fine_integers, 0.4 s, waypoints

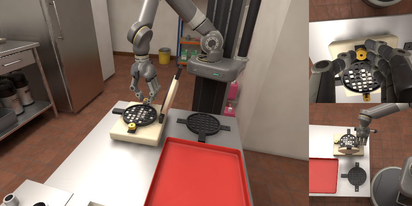R 529 -109 88, -1 5 -100, -24 97 5, 22, tips 0 -21 175, 30 17 177, 0 24 179, -30 17 177. Base. Camera 1097 369 497, -69 -51 -51, -60 80 0
52931,-10942,8808,3836,-31112,-828,2208,0,-2141,17486,3034,1715,17696,0,2398,17868,-3034,1713,17695,0,0,0

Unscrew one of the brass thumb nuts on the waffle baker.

53094,-10770,8677,15705,-26878,-728,719,0,-1571,17306,3034,1704,17700,0,1687,17676,-3034,1790,17704,6,0,-1
